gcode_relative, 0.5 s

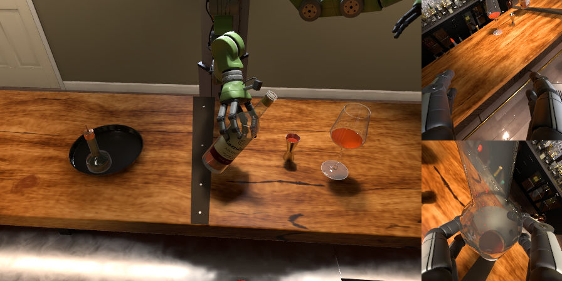R 568 -575 1252, 64 -37 -67, 3 -86 51, 57, tips 19 -38 146, 18 34 146, -18 40 146, -18 -41 147. L 673 223 1345, 27 -75 -60, -95 -12 -28, 126, tips 18 74 147, 18 -74 147, -18 -74 147, -18 74 147. Camera 1018 -1071 1851, -56 48 -68, 66 75 -1

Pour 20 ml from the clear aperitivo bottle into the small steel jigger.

T1 G91 G1 X-3.8 Y28.3 Z-19.3 A-14.3 B12.9 C3.7 S41.9
T2 G91 G1 X0.0 Y0.4 Z-0.1
